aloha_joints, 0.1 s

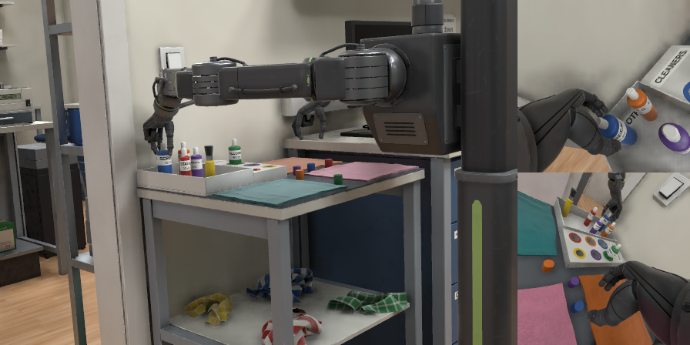R joints 104 58 -105 114 -96 48 -160, 513 -163 903, 0 1 -100, 76 64 1, 42, tips 13 12 105, 20 66 106, 5 67 105, -9 34 56, -18 33 50. L joints 90 26 -90 54 77 -55 22, 727 184 893, 0 0 -100, -99 17 0, 49, tips 13 -9 105, 20 -70 105, 5 -70 105, -8 -34 55, -18 -33 50. Torso joints 608. Base. Camera -671 1260 1095, 69 -71 -15, -72 -69 -5
[1.573, 0.462, -1.564, 0.940, 1.341, -0.962, 0.377, 0.60, 0.013, -0.009, 0.105, 0.020, -0.070, 0.105, 0.005, -0.070, 0.105, -0.008, -0.034, 0.055, -0.018, -0.033, 0.050, 1.815, 1.015, -1.830, 1.993, -1.681, 0.846, -2.799, 0.52, 0.013, 0.012, 0.105, 0.020, 0.066, 0.106, 0.005, 0.067, 0.105, -0.009, 0.034, 0.056, -0.018, 0.033, 0.050, 0.608, 0.000, 0.000, 0.000]

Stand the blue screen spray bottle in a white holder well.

[1.548, 0.461, -1.566, 0.938, 1.326, -0.938, 0.384, 0.61, 0.013, -0.008, 0.105, 0.020, -0.069, 0.105, 0.005, -0.069, 0.105, -0.008, -0.034, 0.055, -0.018, -0.033, 0.050, 1.815, 1.015, -1.830, 1.993, -1.681, 0.846, -2.799, 0.52, 0.013, 0.012, 0.105, 0.020, 0.066, 0.106, 0.005, 0.066, 0.105, -0.009, 0.033, 0.055, -0.018, 0.033, 0.050, 0.608, 0.000, 0.000, 0.000]
